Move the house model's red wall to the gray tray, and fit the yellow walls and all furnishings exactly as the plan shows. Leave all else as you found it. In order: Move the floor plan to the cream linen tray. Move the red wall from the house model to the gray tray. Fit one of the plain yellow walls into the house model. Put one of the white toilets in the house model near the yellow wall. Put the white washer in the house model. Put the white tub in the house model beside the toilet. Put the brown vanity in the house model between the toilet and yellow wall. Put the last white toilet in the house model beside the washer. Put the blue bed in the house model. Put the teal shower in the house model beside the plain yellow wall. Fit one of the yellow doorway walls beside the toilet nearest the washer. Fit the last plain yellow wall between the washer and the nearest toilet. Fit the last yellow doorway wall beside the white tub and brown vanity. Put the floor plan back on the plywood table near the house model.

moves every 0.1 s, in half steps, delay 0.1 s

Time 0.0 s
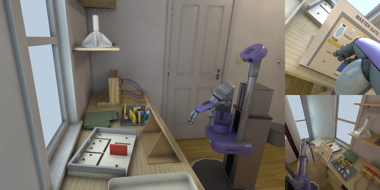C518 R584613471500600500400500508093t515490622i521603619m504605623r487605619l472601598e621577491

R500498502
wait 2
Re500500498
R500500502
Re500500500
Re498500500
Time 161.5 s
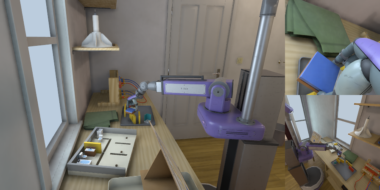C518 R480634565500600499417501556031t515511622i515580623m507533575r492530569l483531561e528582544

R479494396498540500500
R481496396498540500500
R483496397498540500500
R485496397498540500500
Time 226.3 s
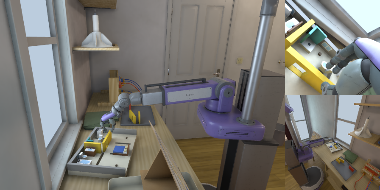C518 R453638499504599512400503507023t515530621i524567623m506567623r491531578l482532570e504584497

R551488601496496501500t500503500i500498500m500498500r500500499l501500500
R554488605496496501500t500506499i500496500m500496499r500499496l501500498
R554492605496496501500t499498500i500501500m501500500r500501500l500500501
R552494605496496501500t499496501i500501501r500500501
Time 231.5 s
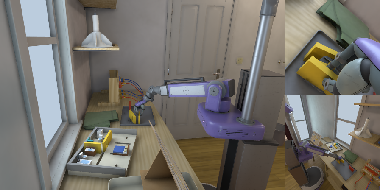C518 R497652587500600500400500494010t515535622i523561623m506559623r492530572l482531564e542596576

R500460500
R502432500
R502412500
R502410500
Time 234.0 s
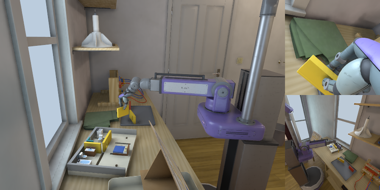C518 R465623546499600501431499573010t516535622i523561623m507559623r492530571l482531563e512572524

R459498446500538500500
R458500444500536500500
R456500444500538500500
R456502444500538500500
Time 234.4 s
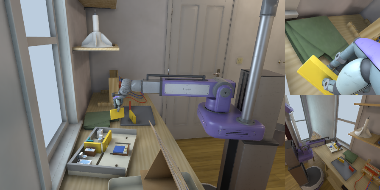C518 R457623536499600501450499587010t516535622i523561623m507559623r492530571l482531563e497573511

R456504442500538500500
R454506441500536500500
R452506439500536500500
R451506437500536500500
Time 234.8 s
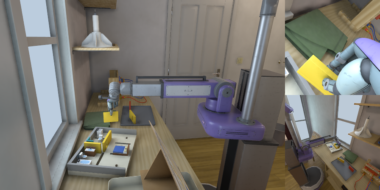C518 R446624522500600502478498598010t516535622i523561623m507559623r492530571l482531563e481574497

R451506437500534500500
R459506446500528500500
R467504457498520500500
R482502477498512500500
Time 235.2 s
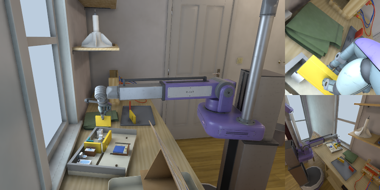C518 R438626511500600502498498600010t516535622i523561623m507559623r492530571l482531563e466575486

R494498491
hold
hold
hold
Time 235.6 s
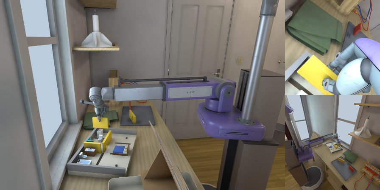C518 R436626509500600501501499600010t516535622i523561623m507559623r492530571l482531563e464575484

hold
R503498504
R503498506
hold
R503496504
hold
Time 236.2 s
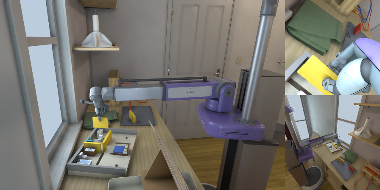C518 R436626510500600501501499600010t516535622i523561623m507559623r492530571l482531563e464575485

hold
hold
R504526499
R506554499
R506572499
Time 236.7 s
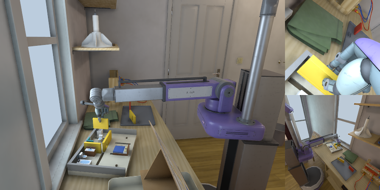C518 R436631509500600501501499600010t516535622i523561623m507559623r492530571l482531563e465580485

R504570501
R502560502
R502540502
R502520502
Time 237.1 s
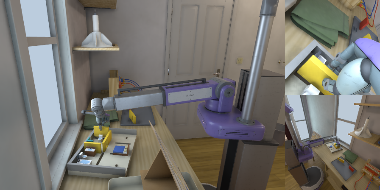C518 R436645509500600501501499600010t516535622i523561623m507559623r492530571l482531563e465591484

hold
hold
hold
R500498502500498502500
R500500502
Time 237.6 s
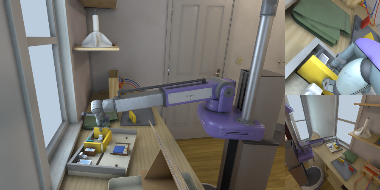C518 R436645509500600501501499600010t516535622i523561623m507559623r492530571l482531563e465592485

R500504502
R502506502
R502506502
R502506502
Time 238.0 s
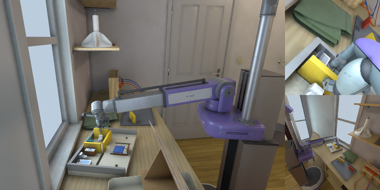C518 R436647509499600502500498600010t516535622i523561623m507559623r492530571l482531563e465593485

R502506502
R502506502
hold
R502500502
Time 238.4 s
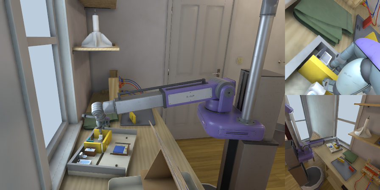C518 R436648509499600502500498600010t516535622i523561623m507559623r492530571l482531563e465595485

R502500502
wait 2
Rt499502499i501500500m500498499r500500499
Rt499500500i500501500m500501500r500500499
Rt500499500r499500500
Rm500501500r499500500
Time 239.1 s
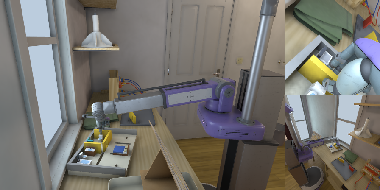C518 R436649509499600502500498600012t515534623i523562623m507560623r492530571l482531563e465595485

Rt500499500i500501500m500501500r500500499
Rt500498500i500502501m500501500r500500499
Rt500495500i500505501m500505500r501500500
Rt500492499i500508500m500509499r500501503l500500502
Ri500506500m500508500
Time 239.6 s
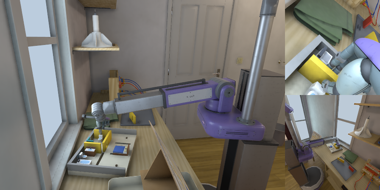C518 R436649509499600502500498600021t515530622i523567623m507565623r492530572l482531564e465595485

Rr499501503l500500502
Ri501500499m499502500r500501503l500501502
Rr500501503l500501502
Rl500501502
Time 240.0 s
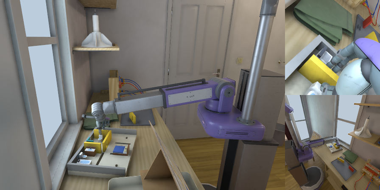C518 R436649509499600502500498600029t515526622i524569623m506570623r492531578l482532569e465595485

Rr500500502l500501504
hold
Rl500500503
hold
R502494502t500497500i500503500m500503500
R502480502
R500466502
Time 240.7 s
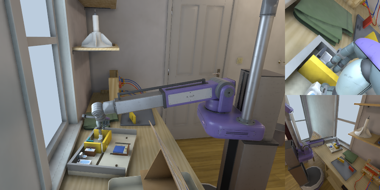C518 R436647509499600502500498600033t515524622i524571623m506572623r492531579l482532570e465594485

R500454502
R502454502
R504468501
R502486502
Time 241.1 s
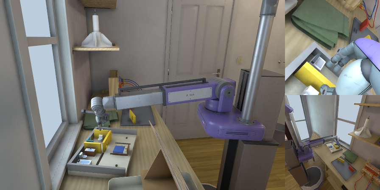C518 R436639509499600502500498600035t515523622i524572623m506573623r492531579l482532570e465587485

hold
hold
hold
R519494529498510502500t500503500i500499500m500497500
R536490557499520504500t500505500i500497500m500495500
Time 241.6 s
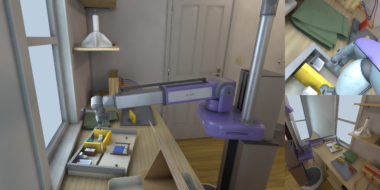C518 R436639510499600501501499600035t515523622i524572623m506573623r492531579l482532570e466587486

R548486581499528506500
R553486591501534508500t500504500i500497500m500496500
R553488591501536508500i500497500
R553490587503538508500
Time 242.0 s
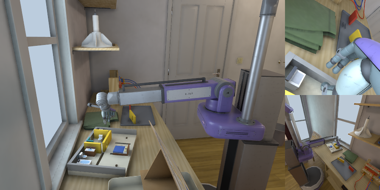C518 R446637526494600502522500598025t515528622i524569623m506567623r492531579l482532570e472585501

R550494583503538506500t500503499i499500500m500498499r500500499
R548496581503538506500t500500501i500501500m501500500
R547498579503538506500t500499500
R547500577505538507500t500505499i500498500m500497500r500499498l501500499
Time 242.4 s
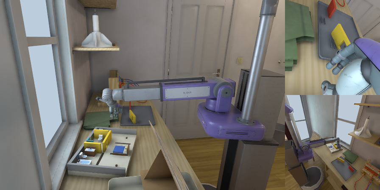C518 R455636543490599505547500588023t515529622i524568623m506566622r492531578l482532570e476584515

R547502577505538505500t499500500i500501500m500501500r499500500l500500501
R545504578505538505500t499500500i500502500m499500500l500500501
R545508578507538505500t500497501i500499501
R547510579507538505500m500501500
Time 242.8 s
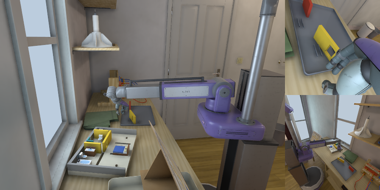C518 R465637559488599511569500572023t515530622i524569623m506566623r491531579l481532571e479586529

R548512581507538505500r500500499
R550514583507538505500
R550518585507536503500i500501500
R548518583507534503500
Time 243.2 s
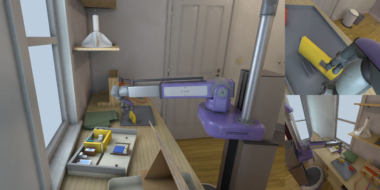C518 R474640577489598519586500551023t515529622i524566623m506567623r491531579l481532571e483589546

R542516570507528503500
R533512553504520501500
R519506531
hold
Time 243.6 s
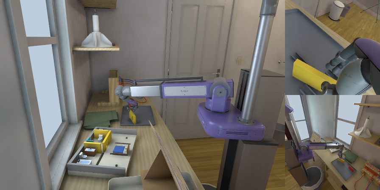C518 R482643590491597524594500535024t515529622i524567624m506567623r491531578l481532571e485592557

hold
hold
R502498500
hold
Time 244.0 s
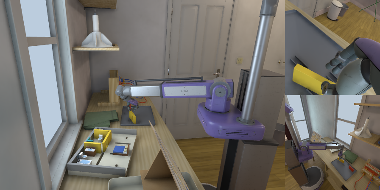C518 R482643591491597524594500535024t515529622i524567624m506567623r491531578l481532571e485592557

R502498498
hold
hold
hold
R502522502
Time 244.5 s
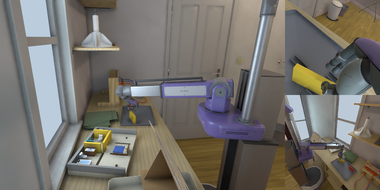C518 R482643590491597524594500535024t515529622i524567624m506567623r491531578l481532571e485592557

R502542502
R502546502
R502536502
R502520500
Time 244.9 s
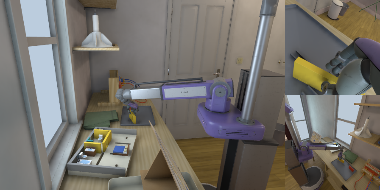C518 R482652591491597524594500535024t515529622i524567624m506567623r491531578l481532571e485599557

R502506500
hold
hold
Rt500504500i500492499m500497500
Rt500505500i500491499m500496501
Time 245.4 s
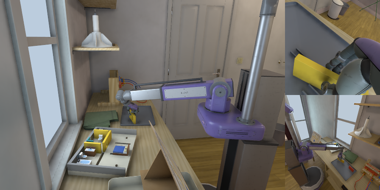C518 R483653591491597524594500535020t515530622i524564623m506565623r491531578l481532571e485600557

Rt500505500
Rt500505500i500495499m500495500
Rt500504500i500495499m500494500
Rt500499500i500499500m500494500
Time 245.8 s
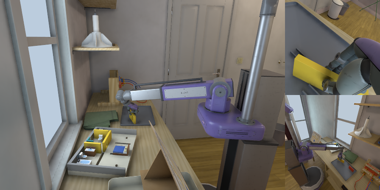C518 R482653591491597524594500535011t515534623i524558622m506560623r491531578l481532571e485600557

Rm500494500
Rt500505498i499498499m500499499l501500500
Rt501509497i499497499m500499498r501499496l501500498
Rm500500499l502499497
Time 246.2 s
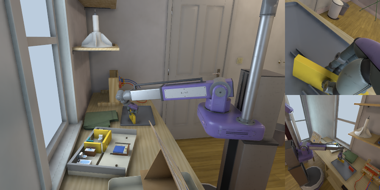C518 R482653591491597524594500535010t515534622i524558622m507559623r491531577l482532569e485600557

Rt501507498m500498499r500499496l502499496
Rr500499496l501500497
Rt501505499i500496499m499496499r500499496
Rr500499496l501500498
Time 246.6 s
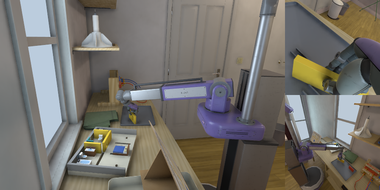C518 R482653591491597524594500535010t515534622i524558622m507559623r492530574l483531566e485600557

hold
R502496500
R502486500
R502472500
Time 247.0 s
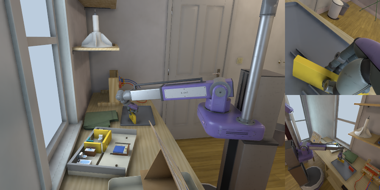C518 R482651591491597524594500535010t515533622i524557622m506558623r492529572l483531564e485599557

R502456500
R502442500
R502438502
R502448502
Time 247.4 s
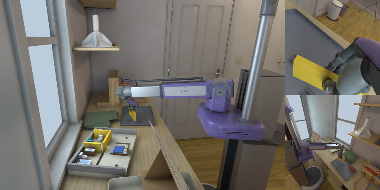C518 R483641591491597524594500535010t515533622i524557622m506558623r492529572l483531564e486590557

R502468500
hold
hold
hold
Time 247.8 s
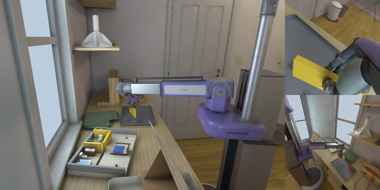C518 R483638591491597524594500535010t515533622i524557622m506558623r492529572l483531564e486587557

R500494474500490500500
R499488445500478502500
R498484425500470502500
R499482419500464500500
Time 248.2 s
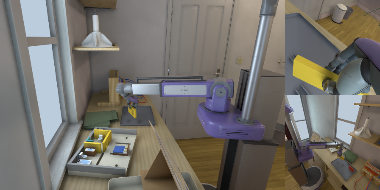C518 R482636581487597523589500546010t515533622i524557622m506558623r492529572l483531564e489586546

R499484417500462500500
R499484421500462500500
R498486425500462500500
R496486428498460500500
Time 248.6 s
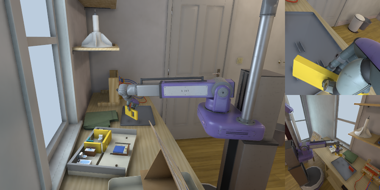C518 R481633563482597518570500571010t515533622i524557622m506558623r492529572l483531564e497583529

R497486430498460500500
R495486432498462500500
R493488434498462502500
R493488434498462502500
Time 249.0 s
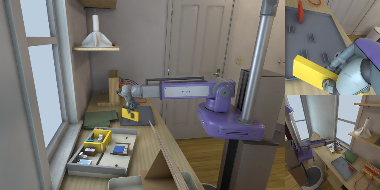C518 R479630550477597513551501586010t515533622i524557622m506558623r492529572l483531564e505581516

R494490436500462500500
R492490438500460500500
R490490439498460500500
R490490439498462500500
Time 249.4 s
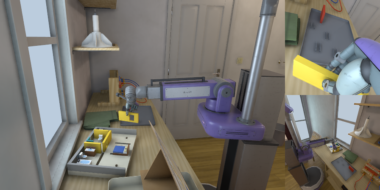C518 R477629536475597506525500597010t515533622i524557622m506558623r492529572l483531564e512579506

R490492439498462500500
R488492441498462500500
R486492441498462500500
R485494444498462502500
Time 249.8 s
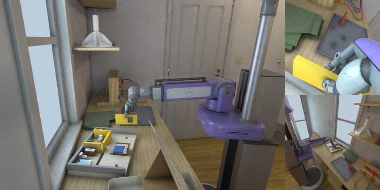C518 R475627523475597499498501600010t515533622i524557622m506558623r492529572l483531564e517578499

R484494442498460502500
R484494442498460500500
R482494442500460500500
R480494442500462500500
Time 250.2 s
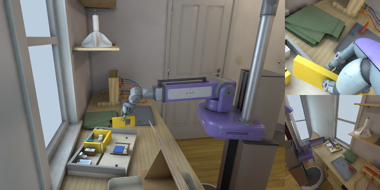C518 R471626511476597491470501595010t515533622i524557622m506558623r492529572l483531564e520577493

R480494442498462500500
R480494442498462500500
R479496443498460500500
R476496441498460500500
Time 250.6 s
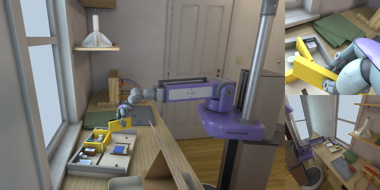C518 R466626496481597484442501581010t515533622i524557622m506558623r492529572l483531564e520576489

R474496441498462500500
R474498439498462500500
R472498440498462500500
R470498438498460500500
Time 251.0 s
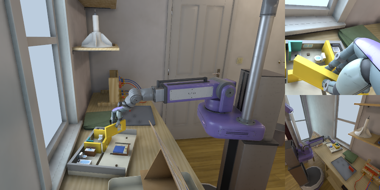C518 R461626485485597480424502565010t515533622i524557622m506558623r492529572l483531564e517576485

R468498438498460500500
R467500436498460500500
R465500433498462500500
R464500431498462500500
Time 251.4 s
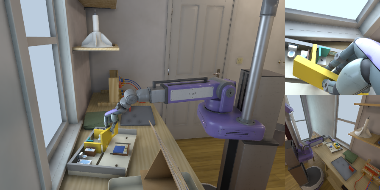C518 R453626469492597476408502538010t515533622i524557622m506558623r492529572l483531564e510576481

R462500429498462500500
R462500431498466500500
R468500440498470500500
R476498453498478500500
